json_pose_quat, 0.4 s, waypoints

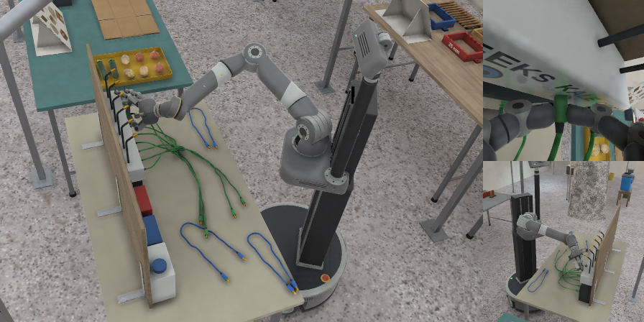R 860 2 1008, 86 -19 -47, 32 -53 79, 7, tips 0 -20 156, 30 98 175, 0 11 159, -30 97 176. Base. Camera 230 1498 2454, 5 -68 -73, -98 -17 9
{"arm": {"position": [0.860, 0.002, 1.008], "rotation": [0.315, 0.774, 0.370, 0.407], "gripper": 0.007, "thumb": [0.000, -0.020, 0.156], "index": [0.030, 0.098, 0.175], "middle": [0.000, 0.011, 0.159], "ring": [-0.030, 0.097, 0.176]}, "base": [0.000, 0.000, 0.000]}

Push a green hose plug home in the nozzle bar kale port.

{"arm": {"position": [0.859, 0.004, 1.009], "rotation": [0.315, 0.773, 0.371, 0.407], "gripper": 0.000, "thumb": [0.000, -0.002, 0.147], "index": [0.030, 0.095, 0.176], "middle": [0.000, -0.019, 0.138], "ring": [-0.030, 0.095, 0.176]}, "base": [0.000, 0.000, 0.001]}
